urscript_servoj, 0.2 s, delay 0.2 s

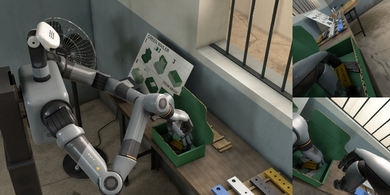R joints 22 51 -8 129 43 -95 37, 544 -263 229, 2 -1 -100, 100 5 2, 32, tips 17 23 123, 26 71 125, 6 71 124, -15 72 121. L joints 57 11 -58 71 53 -55 1, 602 -155 27, -1 0 -100, -48 88 1, 66, tips 17 -5 124, 27 -88 125, 6 -89 124, -16 -82 121. Torso joints 681. Base. Camera -28 -1464 1414, 27 75 -61, 94 -35 -1
servoj([0.3836, 0.8863, -0.1367, 2.2461, 0.7467, -1.6622, 0.6429]) # right
rq_move(170) # right
set_thumb([0.017, 0.023, 0.123]) # right
set_index([0.026, 0.071, 0.125]) # right
set_middle([0.006, 0.071, 0.124]) # right
set_ring([-0.015, 0.072, 0.121]) # right
servoj([0.9933, 0.1856, -1.0193, 1.2378, 0.9322, -0.9580, 0.0193]) # left
rq_move(79) # left
set_thumb([0.017, -0.005, 0.124]) # left
set_index([0.027, -0.088, 0.125]) # left
set_middle([0.006, -0.089, 0.124]) # left
set_ring([-0.016, -0.082, 0.121]) # left
set_torso([0.681])
set_base([0.000, 0.000, 0.0000])

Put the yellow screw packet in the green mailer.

servoj([0.3029, 0.8881, -0.0849, 2.2187, 0.8357, -1.4528, 0.3408]) # right
rq_move(169) # right
set_thumb([0.017, 0.022, 0.123]) # right
set_index([0.026, 0.071, 0.124]) # right
set_middle([0.006, 0.071, 0.125]) # right
servoj([0.9929, 0.1853, -1.0195, 1.2358, 0.9319, -0.9577, 0.0196]) # left
rq_move(62) # left
set_thumb([0.017, -0.003, 0.124]) # left
set_index([0.027, -0.092, 0.125]) # left
set_middle([0.006, -0.092, 0.124]) # left
set_ring([-0.016, -0.085, 0.121]) # left
set_base([0.000, 0.000, -0.0006])
